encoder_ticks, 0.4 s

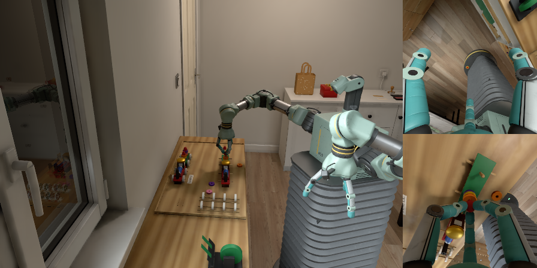R joints 114 75 -118 104 -116 100 20, 419 -461 890, 0 0 -100, -91 41 0, 12, tips 0 -14 145, 13 7 145, -12 7 145. L joints 148 66 -117 105 -116 142 -48, 363 398 1132, 0 0 -100, 85 -52 0, 142, tips 0 82 147, 71 -41 147, -71 -41 147. Torso joints 296. Base. Camera 965 1107 1697, -23 -89 -39, -97 25 0
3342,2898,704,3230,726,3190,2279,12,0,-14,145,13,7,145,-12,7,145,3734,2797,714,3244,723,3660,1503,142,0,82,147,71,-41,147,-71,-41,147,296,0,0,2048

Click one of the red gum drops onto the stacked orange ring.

3322,2896,704,3228,728,3167,2289,0,0,-1,138,-5,-3,134,5,-3,134,3734,2797,714,3243,724,3660,1503,142,0,82,147,71,-41,147,-71,-41,147,296,0,0,2048
